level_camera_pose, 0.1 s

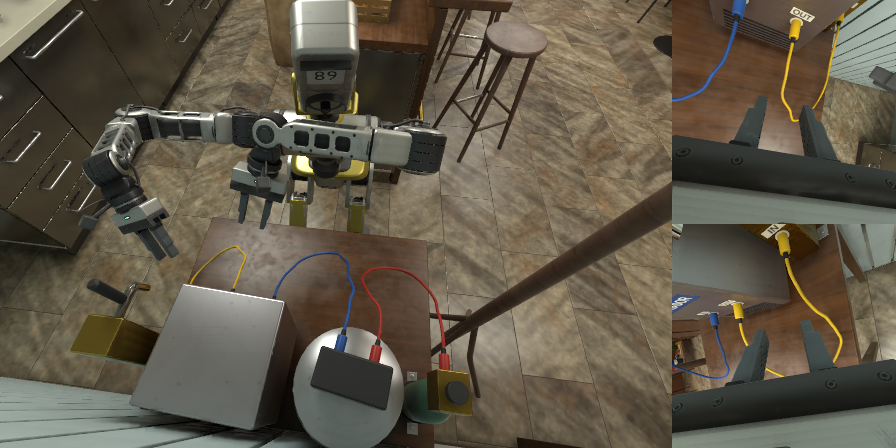R -379 641 302, 38 75 -54, -86 50 9, 37. L -180 597 364, -29 84 -46, -96 -24 17, 37. Base. Camera 838, 1 86 51, 100 -1 0
R405660325538575446414550509037 L455649341471584454404476517037 B500500500

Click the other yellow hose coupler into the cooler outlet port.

R405657329538575447414550509037 L456646344477586454403483517037
